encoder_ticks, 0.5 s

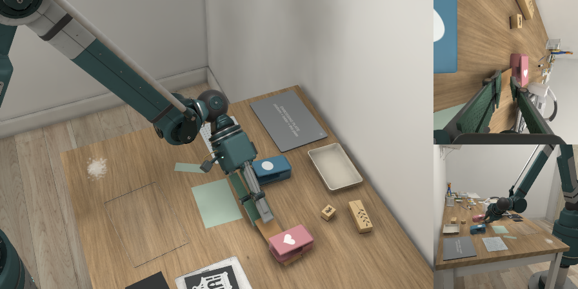R joints -8 33 150 -52 88 -2, 763 -144 802, 14 -78 -61, 12 -60 79, 23. Torso joints 20. Camera 405 -849 1952, 22 63 -75, 93 -36 -3
1962,2428,3760,1454,3046,2025,23,20

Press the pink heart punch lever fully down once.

1982,2403,3731,1525,3034,2009,24,20
